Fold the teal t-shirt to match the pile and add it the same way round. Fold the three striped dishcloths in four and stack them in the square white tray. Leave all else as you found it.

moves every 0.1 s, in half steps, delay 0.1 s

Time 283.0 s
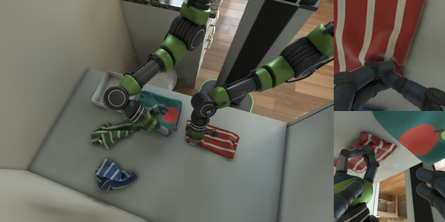C568 R494666306558578522455509589069t500456645i512543647m488543647e513620372 L521698296501600503472503404000t500499639i512498643m488498643e604621342

Li500499503
Lt500497499i500505498m500505498
Lt500490495i500510496m500510495
Lt500497498i500504498m500504498
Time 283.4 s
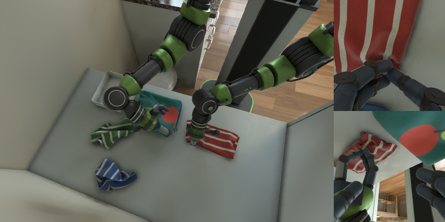C568 R494666305558578522455509589069t500456645i512543647m488543647e513620372 L521696296500600500472500404000t500504644i512496646m488496646e605622343

Lt500499500i500502500m500502500
Rt500503500i500498500m500497500 Li500501500
R498498502t500505500i500495500m500495500 L502498504500496500500t500504501i500496500m500497500
R494496502t500505500m500495500 L503498510498490500500t500516502i500485501m500485501
R484496503500502500500t500505500i500495500m500495500 L501498518498480500500t500524501i500480500m500482500
R476494503t500505500i500495500m500495500 L500498528496472500500t500523500i500477500m500477500
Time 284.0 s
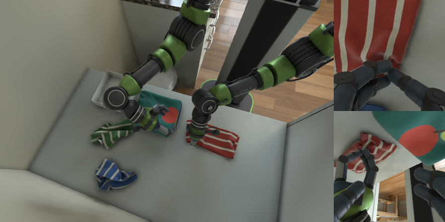C568 R494666306558578522455509589062t500460645i512539647m488539647e513620372 L521696296500600500474500403000t500509645i512492646m488493647e605622343

R468494504t500505500i500495500m500495500 L498498532496466500500m500483499
R464494504500502500500t500506499i500495499m500495499 L498498536496462500500m500489500
R462494504t500501500i500498500m500498500 L498498538496460500500
R464494504500504502500 L500498538496458500500
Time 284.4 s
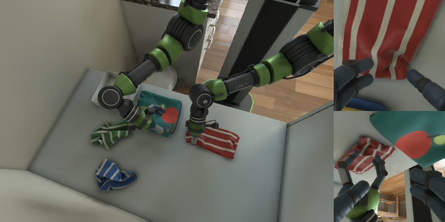C568 R489665306559578521456509589050t500466645i512534647m488533646e510619371 L521696300500600498490498401044t500532646i512471646m488471647e603621344

R464494504 L500498538496458500500
R464492504500504502500 L500496538496458500500
R464492504 L498496538496460500500
R464492504500502500500 L498498538498460500500
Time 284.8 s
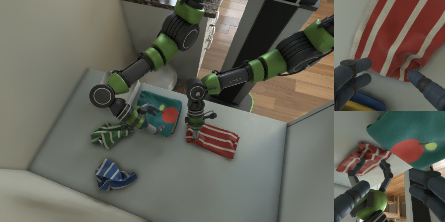C568 R483665306559579520458509590050t500466645i512533647m488533647e506617370 L520696306501600496512496401046t500532646i512469646m488469647e600620346

R464492504500502500500 L498498538498460498500
R464494504500504500500 L498498536498460498500
R470494504 L500498532498466498500
R476494503 L500496526498472500500
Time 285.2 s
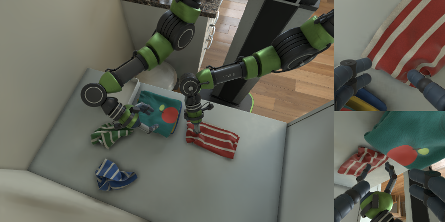C568 R477664307559578519459509591050t500466645i512533647m488533647e502614369 L520696312502600495533494406046t500532646i512469646m488469647e595617347

R486496503 L503498518498482500500
hold
hold
hold
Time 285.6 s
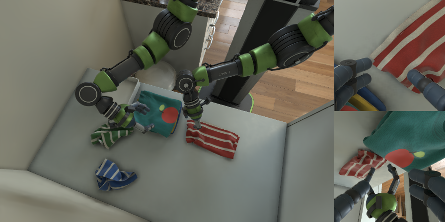C568 R473663307559578519460508591050t500466645i512533647m488533647e500613368 L519695315503600494544493411046t500532646i512469646m488469647e592616348

hold
L502506504500498500500t500499500
L500514508500494500500
L501524512500490500500
L501530512502488500500
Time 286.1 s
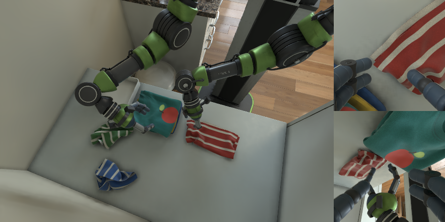C568 R473663307559578519460508591050t500466645i512533647m488533647e500613368 L519696316503600494546493411046t500532646i512469646m488469647e591615348

L501534510502488502500
L502534506502490502500
L504532504
L504526502500496500500
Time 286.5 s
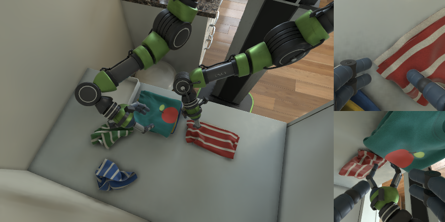C568 R473663307559578519460508591050t500466645i512533647m488533647e500613368 L519701317503600495551494414045t500532646i512469646m488469647e587612348

L504518502
hold
hold
Lm500499501
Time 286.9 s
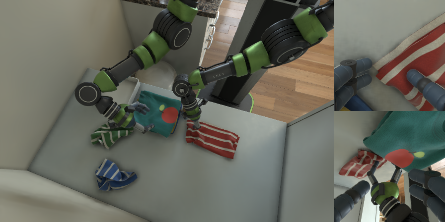C568 R473663307559578519460508591050t500466645i512533647m488533647e500613368 L519704317503600495552494415044t500532646i512470646m488470646e584610347

Li500499501
hold
Lm500499501
L508504498500500500500t500495499i500502500m500503500
L508504496t500489498i500507499m500507499
L510504493t500481494i500514497m500514497
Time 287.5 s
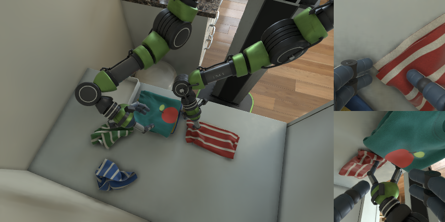C568 R473663307559578519460508591050t500466645i512533647m488533647e500613368 L519704317503600495552495415043t500531645i512471646m488471646e584610347

L510504493t500480493i500517496m500517496
L510502495t500485495i500514497m500514497
L508498496498500500500t500495499i500507499m500507499
Lt500501503i500501501m500501501
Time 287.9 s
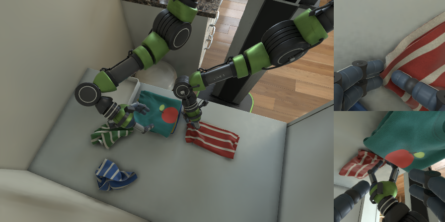C568 R473663307559578519460508591050t500466645i512533647m488533647e500613368 L519705316503600496552495415006t500509639i512486643m488487643e585611347

L506498496498500500500t500504504i500499502m500499502
L506498496t500505503i500497502m500497502
L506498496498500498500t500507503i500496502m500496502
L508498496t500508503i500495502m500495502
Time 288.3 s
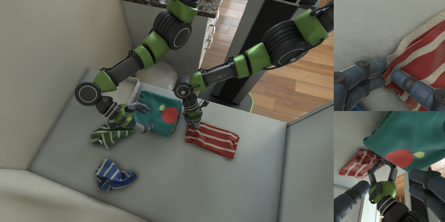C568 R473663307559578519460508591050t500466645i512533647m488533647e500613368 L520705316503600495552494415007t500511642i512487644m488488644e585611347

L508500496496500498500i500495502m500495502
Lt500505502i500495502m500495502
Lt500504502m500495502
Li500496502m500495502
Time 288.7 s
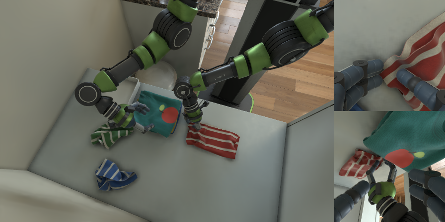C568 R473663307559578519460508591050t500466645i512533647m488533647e500613368 L520705315504600493552492415018t500519645i512484645m488484645e585611347

Li500496502m500495502
Li500496502
Li500496502m500495502
Lt500503500i500492502m500492502
L504500500m500491502
L506496498t500504499i500490502m500489502
L508494496502500500500i500488502m500488502
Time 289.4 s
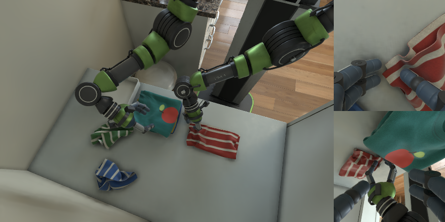C568 R473663307559578519460508591050t500466645i512533647m488533647e500613368 L520704314504600493552492415025t500523646i512481646m488481646e585611347

L508492496504500502500i500489501m500488501
L508494494t500503500i500490501m500489501
L510494493504500504500t500504500i500494499m500491499
L510496491504500504500t500504500i500500499m500500499
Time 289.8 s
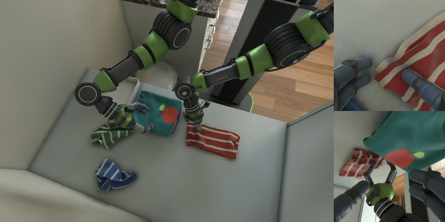C568 R473663307559578519460508591050t500466645i512533647m488533647e500613368 L521704314503600495552494415041t500526645i512469648m488468648e587613346

L508498492506500504500t500505500i500501499
L508500494506500504500
L506502494t500502500i500501500
L506504496504500504500
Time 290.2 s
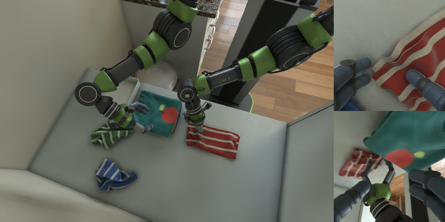C568 R473663307559578519460508591050t500466645i512533647m488533647e500613368 L522704312502600498553497415046t500531645i512469647m488469647e590614345

L506506496
L506508498
L504508500
hold
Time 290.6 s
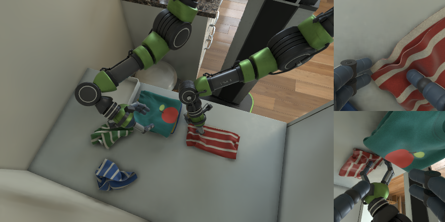C568 R473663307559578519460508591050t500466645i512533647m488533647e500613368 L522705312500600499553499415045t500531645i512470647m488469647e591615345

L504506500m500501500
hold
hold
L504506498498500498500
L506506498t500495499i500504499m500504499
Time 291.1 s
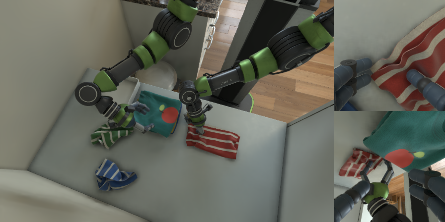C568 R473663307559578519460509591050t500466645i512533647m488533647e500613368 L522705312500600500552500415045t500531645i512470647m488469647e590614345

L506506496t500485496i500512497m500512497
L508504496t500482495i500515497m500514497
L510504495498500498500t500476491i500520495m500520495
L508500496t500478490i500520494m500520494
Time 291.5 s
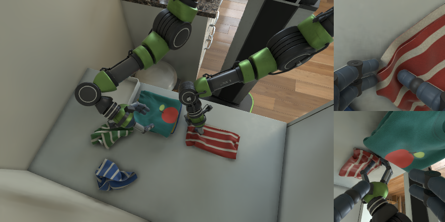C568 R473663307559578519460508591050t500466645i512533647m488533647e500613368 L522705311501600499552499415019t500516641i512481644m488480644e590614344

L508498496t500486495i500514496m500514496
L506498496498500500500t500496501i500506500m500507500
L506498496t500501503i500502501m500502501
L506498496498500500500t500502503i500501501m500501501
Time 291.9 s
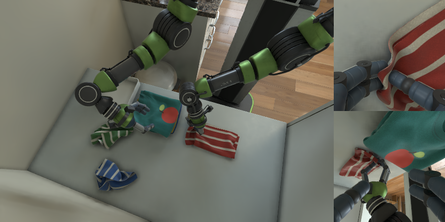C568 R473663307559578519460508591050t500466645i512533647m488533647e500613368 L523706310501600498552498415001t500507639i512490643m488489643e590614344

L508500496t500503503i500500501m500500501
L508500496
L508500496498500500500t500503502i500499501m500500501
L508500496i500499501m500499501
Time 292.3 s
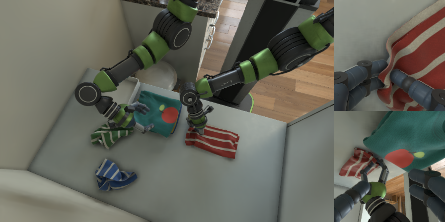C568 R473663307559578519460508591050t500466645i512533647m488533647e500613368 L524705309501600497552497415003t500509642i512489644m488488644e591615344

L506502496t500504502i500498501
Lm500499501
Li500498501m500498501
Lt500504502
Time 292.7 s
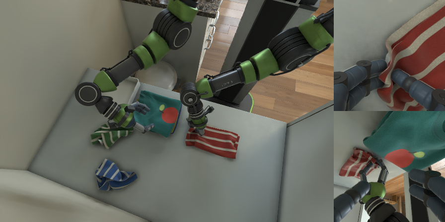C568 R473663307559578519460508591050t500466645i512533647m488533647e500613368 L524705309501600497552496415007t500511643i512488645m488487645e591615344

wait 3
L506504500500500498500t500502501i500499501m500500501
L506504498t500497499i500503499m500503499
L508506496498500498500t500488495i500510497m500510497
L510506493t500479488i500518492m500518492
L508504494496500498500t500478487i500519491m500519491
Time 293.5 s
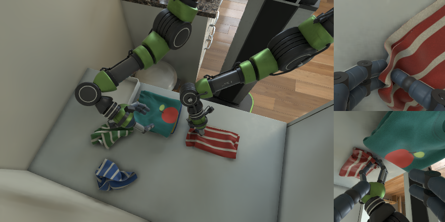C568 R473663307559578519460508591050t500466645i512533647m488533647e500613368 L524705308502600496552496415002t500509643i512490645m488490645e591614344

L508504496
L508504496
L506504498498500498500
hold
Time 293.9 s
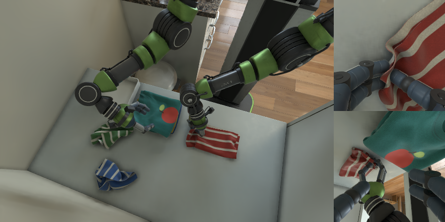C568 R473663307559578519460508591050t500466645i512533647m488533647e500613368 L525705307503600495552494415000t500508642i512492644m488491644e590614344

hold
hold
hold
L508498500
L510492497502502502500
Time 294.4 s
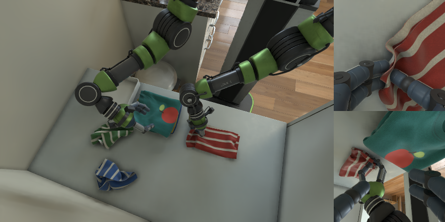C568 R473663307559578519460508591050t500466645i512533647m488533647e500613368 L525705307504600494552493415000t500508642i512492644m488491644e590614344

L514482493502506502500
L516472491504508502500
L516466491504510502500
L518464491504510502500
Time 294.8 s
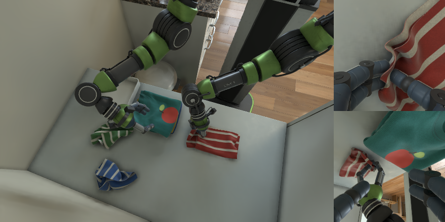C568 R473663307559578519460508591050t500466645i512533647m488533647e500613368 L526703306503600496550495413000t500508642i512492644m488491644e594616344

L516464491504510502500
L515464489504510504500
L515464489504510504500
L517464489504510504500
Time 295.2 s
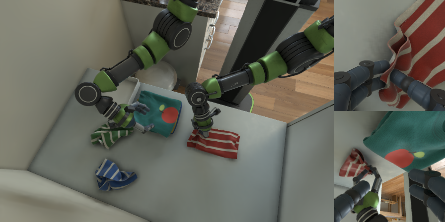C568 R473663307559578519460508591050t500466645i512533647m488533647e500613368 L528697304501600498545498411000t500508642i512492644m488491644e600620344

L516468491504510502500
L514474493
L510482495
L506490498500502500500
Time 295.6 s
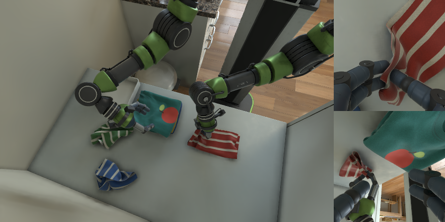C568 R473663307559578519460508591050t500466645i512533647m488533647e500613368 L530693303500600500541500409000t500508642i512492644m488491644e604622345

hold
L502498500
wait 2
Rt500503500i500498500m500498500 L504496500
Rt500511498i500491499m500491499 L508492500
Rt500504500i500497500m500497500 L514484495498502500500
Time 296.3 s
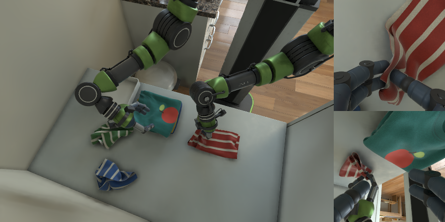C568 R473663307559578519460508591050t500466645i512533647m488533647e500613368 L530692303500600500540500408000t500508642i512492644m488491644e605622345

Rt500513497i500489498m500489498 L520476493498504502500
Rt500496501i500502500m500502500 L525468491496506502500
Rt500495501 L531460488496506502500
Ri500505501 L533456486494506500500
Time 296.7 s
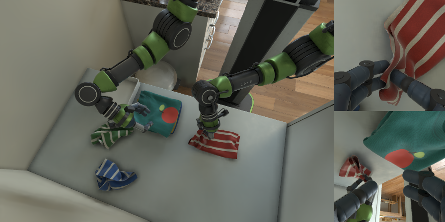C568 R473663307559578519460508591031t500476644i512525646m488525646e500613368 L532689302499600499539499408000t500508642i512492644m488491644e608624345

L535454484494506500500
L533452484494506500500
L533450484494506500500
L533450484494506500500
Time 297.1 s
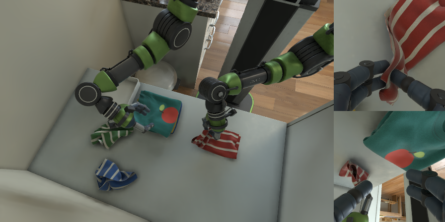C568 R473663307559578519460508591043t500469645i512530647m488529646e500613368 L537683299499600496536497407000t500508642i512492644m488491644e613626346

L531450486494506500500
R508496498 L529450486494506500500
R514492493 L527450486494508500500
R525488483502498498500 L525448485
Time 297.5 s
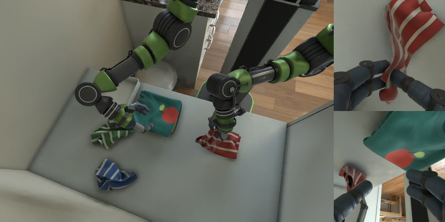C568 R473663307559578519460508591043t500469645i512530647m488530646e500613368 L542675297498600493533494406000t500508642i512492644m488491644e618627347

R537484474502498496500 L525448487494508502500
R548478465504498494500 L523448487494508502500
R558476459506498494500 L523446487494508502500
R563472452506498494500 L521446487492510502500
